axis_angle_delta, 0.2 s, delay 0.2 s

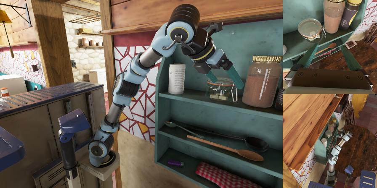R 218 -687 1579, 61 -45 -65, -59 -81 0, 80. Camera -304 -685 1679, 82 50 -30, 52 -86 -2

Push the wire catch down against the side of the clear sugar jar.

done
